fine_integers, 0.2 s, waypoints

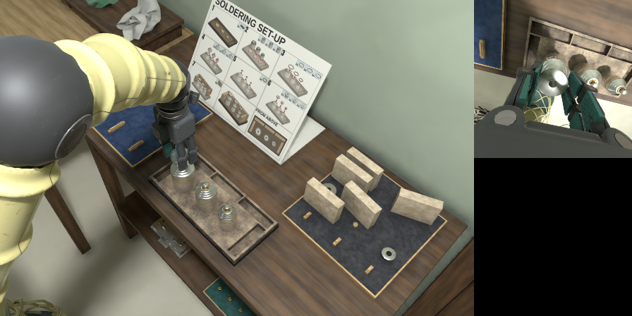R 639 -196 149, 0 0 -100, -19 -98 0, 44. Camera 199 -687 977, 49 36 -79, 60 -80 0
63922,-19564,14866,-31258,3013,-29,4406

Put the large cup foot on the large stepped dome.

63937,-19597,14640,-31253,3012,-26,4162
